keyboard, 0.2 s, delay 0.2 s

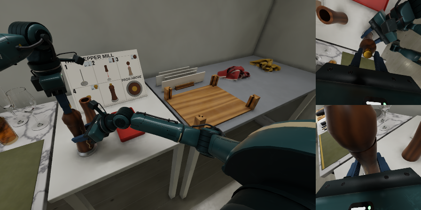R -304 416 363, -90 44 3, 4 0 100, 45. L -300 277 361, 0 100 0, 55 0 -84, 34. Base. Camera 510, 0 60 80, 100 0 0

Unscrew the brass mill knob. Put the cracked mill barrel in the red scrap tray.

R> x10 L> e24
